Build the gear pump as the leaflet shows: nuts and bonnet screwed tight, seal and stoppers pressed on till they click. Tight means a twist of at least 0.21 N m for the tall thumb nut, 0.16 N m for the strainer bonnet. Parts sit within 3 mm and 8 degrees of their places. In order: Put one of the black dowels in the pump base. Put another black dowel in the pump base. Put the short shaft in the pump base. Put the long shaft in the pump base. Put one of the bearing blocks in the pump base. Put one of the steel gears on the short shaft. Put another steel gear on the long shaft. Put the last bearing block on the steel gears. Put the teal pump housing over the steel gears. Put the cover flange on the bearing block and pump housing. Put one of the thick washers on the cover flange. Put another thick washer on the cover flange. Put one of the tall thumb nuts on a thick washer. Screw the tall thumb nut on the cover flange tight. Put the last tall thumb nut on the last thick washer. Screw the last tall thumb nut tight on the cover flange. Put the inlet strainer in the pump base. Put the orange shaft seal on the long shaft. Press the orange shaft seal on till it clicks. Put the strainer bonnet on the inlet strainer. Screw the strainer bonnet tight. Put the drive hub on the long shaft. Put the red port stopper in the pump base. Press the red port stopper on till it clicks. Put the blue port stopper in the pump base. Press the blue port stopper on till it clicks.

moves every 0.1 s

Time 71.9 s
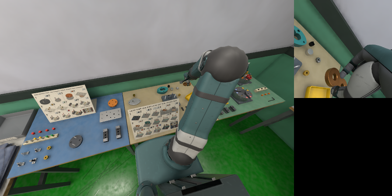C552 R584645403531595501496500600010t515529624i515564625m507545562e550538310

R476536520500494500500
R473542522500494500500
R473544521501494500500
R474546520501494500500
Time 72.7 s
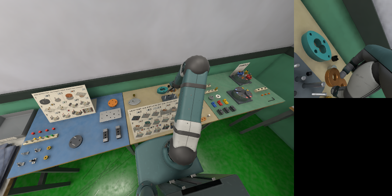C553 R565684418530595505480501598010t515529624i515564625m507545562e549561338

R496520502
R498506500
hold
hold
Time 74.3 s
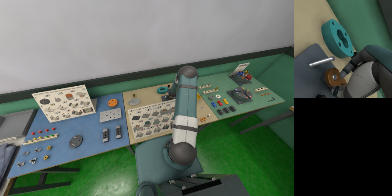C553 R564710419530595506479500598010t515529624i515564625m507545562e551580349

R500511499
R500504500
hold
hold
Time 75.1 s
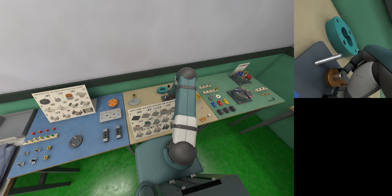C553 R564713419530595506479500598013t515528624i515566625m507545562e551583351

hold
Rt500498500i500501500m500499502
Ri500502500m500498506
Rt500498500m500498507
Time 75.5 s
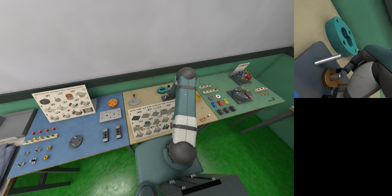C553 R564713419530595506479500598014t514526624i515567625m507544566e551582351

R500498500m500499506
R500490500m500501503
R500481500t501499501m500500502
R500475500m500500502
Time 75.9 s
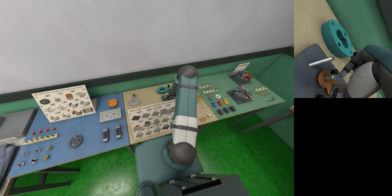C553 R564707419530595506479500598016t515525624i515568625m507543570e550579349

R500474499i500501500
R500472500m499500502
R500472500m499500502
R500475500m500500502
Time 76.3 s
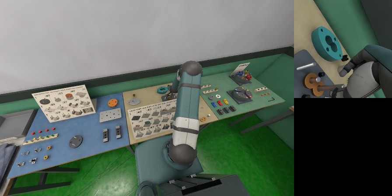C552 R564695419530595506479500598016t515525625i515570625m506543573e550569344

R500481500m500501502
R501490501
R501497500
hold
R500500500
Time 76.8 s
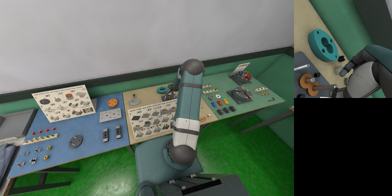C552 R564691419530595506479500598017t515524625i515570625m506544574e549566342

hold
Rt500496501i500505502m500500504
Rt500485502i500517503m499505523
Rt500473501i503527501m498528544
Rt500469498i503527498m496551544
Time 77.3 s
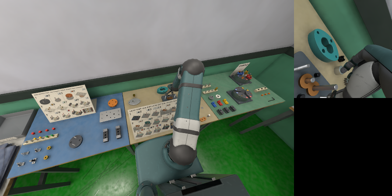C552 R564692419530595506479500598042t515510627i515587628m505549599e549566342

Rt500478496i506519496m499551526
Rt500488497m501537507
Rm501519500
hold
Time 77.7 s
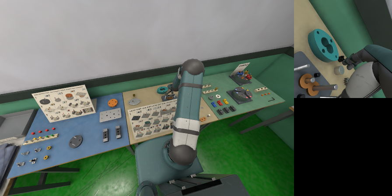C553 R564692419530595506479500598096t515488623i521602625m504603626e549566342

Rm500503500
R501497499t500505501i500497500m500494500
R504485493500502501500t500512501i500490500m500488500
R508472485500505502500t500515501m500488500
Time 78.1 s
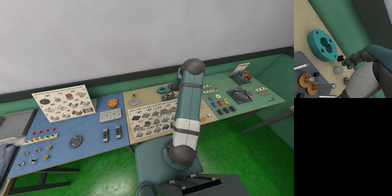C553 R565689418530595506480500598090t515493624i521597627m504600625e549563340

R515469472500509504500t500513501i500494499m500488500
R521473460499512505500t500512500i500493499m500488500
R525480454499515506500t500512500i500490500m500488500
R527486452499517507500t500511500i500489500m500489500
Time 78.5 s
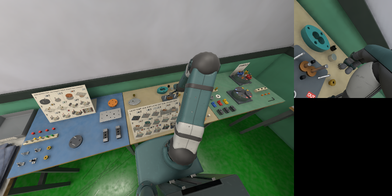C552 R572677402524597501497499600061t515509625i521586626m504585625e552551328

R528492451499517507500t500504500i500496500m500495500
R528497451500518506500t500502500i500496500m500496500
R528502452501518506500t500499500i500499500m500499500
R527507453501519506500t500504499i500496499m500498499
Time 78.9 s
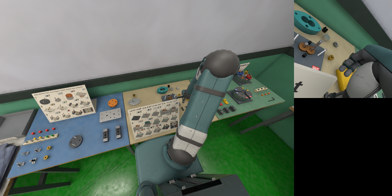C552 R583675381513599498524499597049t515514625i521580626m504578625e557544318

R526512454501519506500t500502500i500497500m500499500
R526517456501518505500t500506500i500496500m500497500
R525525458502518504500t500499500i500499500m500500501
R523533460502518504500t500499500
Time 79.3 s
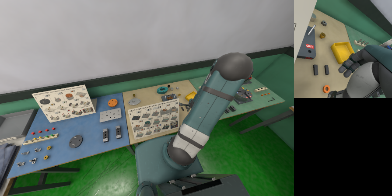C552 R592683363504600498550500587042t515518624i521576625m504576625e565546316

R519541466502515503500i500501500m500501500
R515547474501511502500
R510545484501507501500
R505537491500504500500
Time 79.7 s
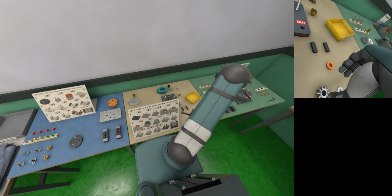C553 R598702352500600500564500576045t515516624i521577625m504577625e579561324

R503521495500501500500
R501507498
hold
R500500500500500500500
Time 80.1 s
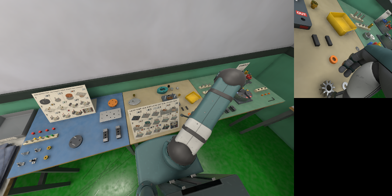C552 R599707351500600500565500576045t515516624i521577625m504577625e583566326

R501502500
R501515500
R500527500
R500527500
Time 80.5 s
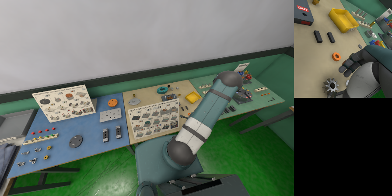C552 R599713351500600500565500576045t515516624i521577625m504577625e585573329

R500519500
R500509500
R500502500
hold
hold
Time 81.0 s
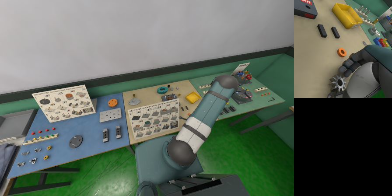C553 R599719351500600500565500576045t515516624i521577625m504577625e587578331

Rt500505500i500495500m500495500
hold
Rt500505500i500495500m500495500
Rt500504500i500495500m500495500
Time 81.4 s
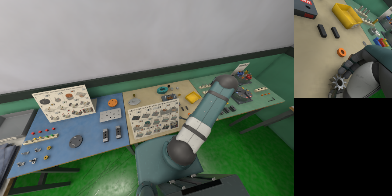C553 R599719351500600500565500576035t515521624i521572625m504572625e587578331

Rt500504500i500495500m500495500
Rt500504500i500495500m500495500
Rt500501500i501500500m500495500
Rt500499500i500501500m500494500
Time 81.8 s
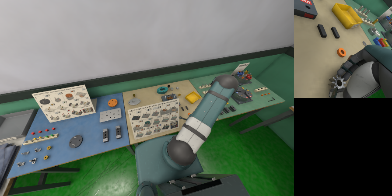C553 R599718351500600500565500576030t515523625i521569626m504567626e587578331

Rt500504499i500497499m500499499
Rt501510498i499493499m500499499
Ri500494499
Rt500507499i500495499
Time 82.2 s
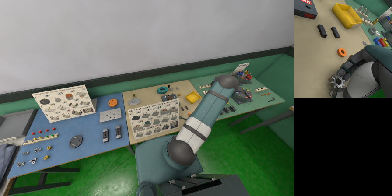C552 R599719351500600500565500576025t515526624i521567625m504566625e587578331

Rt500505499
Rt500505499i500495499m500498499
Rt501507499m500497499
Rt501508499i500494499
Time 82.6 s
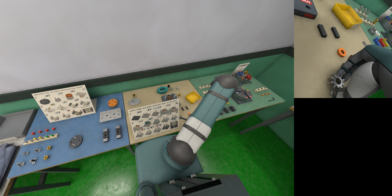C553 R599719351500600500565500576025t515526624i521567625m504565625e587578331

Rt501509498i499493498m500497499
R500498500t501510498
R500494500m500497499
R500484501
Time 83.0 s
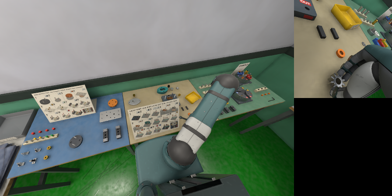C553 R599717351500600500565500576024t515526624i521566625m504565625e587577331

R500469504
R500458510500498500500
R500455517500497500500t501511497i500492498m500497499
R500457525500496500500t501513497m500496499
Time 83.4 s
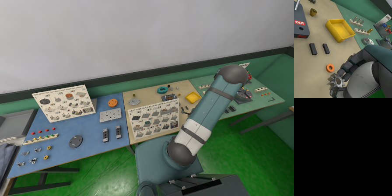C552 R599699356500600500563500578024t515526624i521566625m504565625e579561324

R499461532500495500500
R497466538500494500500t501512497
R494471542500493500500
R490476545500492500500
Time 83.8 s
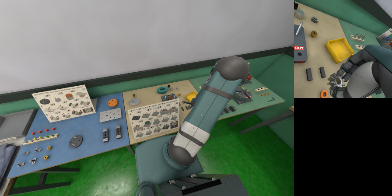C552 R598685373500600500555500584024t515527624i521566625m504565625e569550320

R487480546500492500500
R483484547500492500500
R478489546500492500500
R473493544501491500500
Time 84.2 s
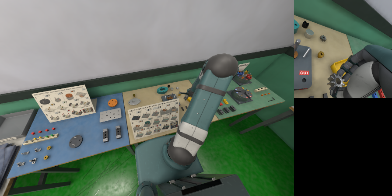C553 R590679393500600500544500590024t515527624i521566625m504565625e562550324

R468497542501491500500
R465501540501491500500
R462505537501491500500
R460511533500491500500
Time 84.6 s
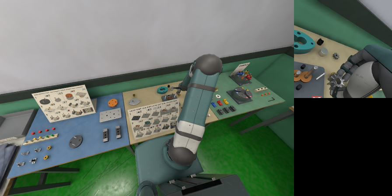C553 R575680410500600500530500595024t515527624i521566625m504565625e556555331

R459516529500491500500
R465521522501493500500
R475524514501495500500
R486520507
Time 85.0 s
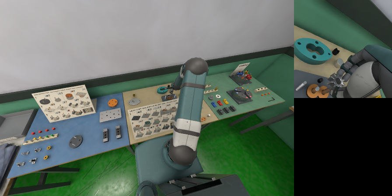C553 R563689418500600500521500598024t515527624i521566625m504565625e551563340

R494510503
hold
hold
R499499499500500500500
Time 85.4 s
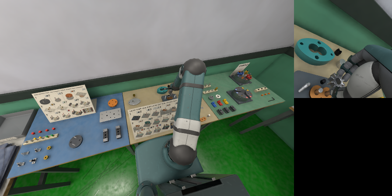C552 R562691419499600501521500598024t515527624i521566625m504565625e550565341

R500504499
R500513499
R500520500
R500523500
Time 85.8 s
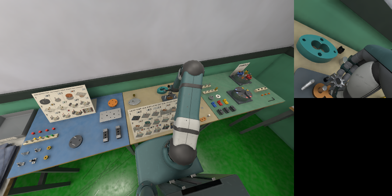C553 R562697418499600500521500598024t515527624i521566625m504565625e551568343

R500520500
R500512500
R500506500
hold
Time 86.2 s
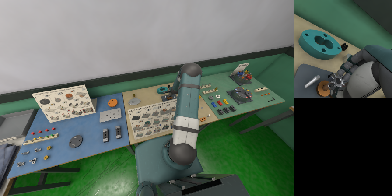C553 R562702418499600500521500598024t515527624i521566625m504565625e551573346

hold
hold
R500504499
R500508499501500500500
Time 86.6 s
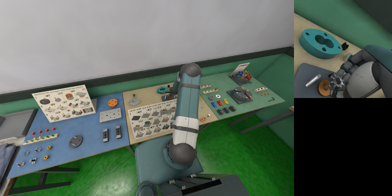C552 R562703418499600501521500598024t515527624i521566625m504565625e551574346

R500511500
R500512500
R500516500
R500518500
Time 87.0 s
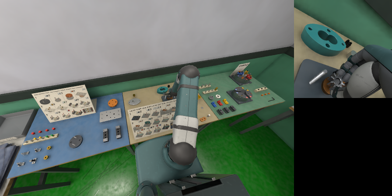C552 R562710418499600501521499598024t515527624i521566625m504565625e552578349

R500512500
R500504500
hold
hold
Rt500509498i500494499
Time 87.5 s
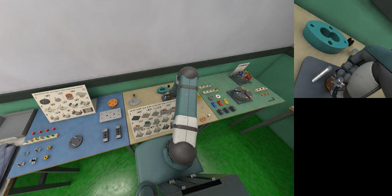C553 R562712418499600501521499598024t515527624i521566625m504565625e552581350

Rt500503500i500498500m500499500
Rt500499500i500501500m500501500
Rt500497500i500503500m500503500
Rt500495500i500505500m500505500
Rt500493500i500508500m500509500
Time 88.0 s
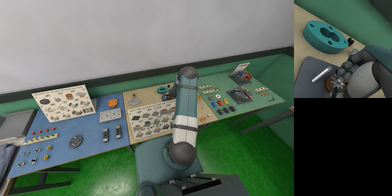C553 R562712418499600501521499598032t515522624i521571626m504569625e552581350

Rt500495500i500505500m500507500
Rt500498500
hold
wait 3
R500498500
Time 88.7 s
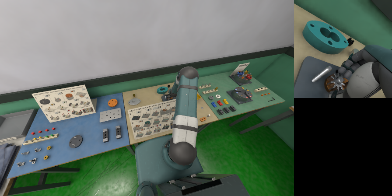C553 R562712418499600501521499598040t515519625i521575626m504575625e552581350

R500488500
R500477500
R500472500
R500471500
